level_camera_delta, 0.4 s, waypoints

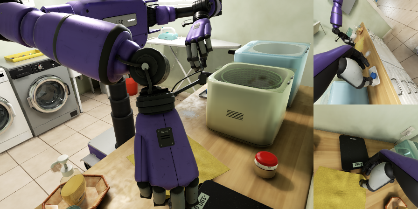R 15 475 396, -5 97 24, 19 25 -95, 35, tips 26 52 217, 42 114 219, 11 112 219, -17 70 115, -37 68 104. L 219 369 1126, 24 95 -20, 51 5 86, 56, tips 26 -41 218, 41 -122 220, 11 -123 219, -17 -70 116, -37 -68 105. Camera 515, -3 47 88, 100 7 0

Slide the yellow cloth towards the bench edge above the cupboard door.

R487475518497493499465t502527492i498487496m499486495r500500495l501501495 L457498453502490505476t500487500i500513499m500512500r500500500l500500500
